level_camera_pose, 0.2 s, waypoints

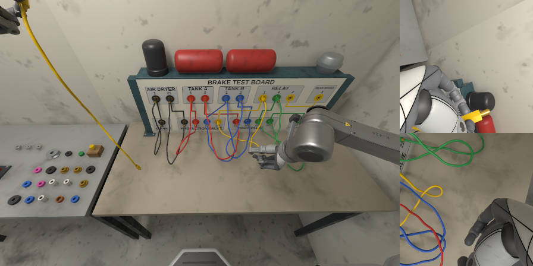R 196 481 334, -71 56 43, 62 78 1, 9, tips 17 33 122, 18 69 124, 7 47 80, -11 44 71. L -323 43 368, 75 9 66, 55 -64 -53, 1, tips 18 -38 122, 19 -62 123, 7 -48 68, -11 -47 60. Base. Head -1 47. Camera 703, 0 73 68, 100 0 0
R549620333429556543562578501009t500500500i500500500m500500500r500500500 L419511342575509566555436447001t500500500i500500500m500500500r500500500 B500500500 E500500

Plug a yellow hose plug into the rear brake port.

R549620333429556543562578500009 L419509332575509565555435447000t503480492i504520488
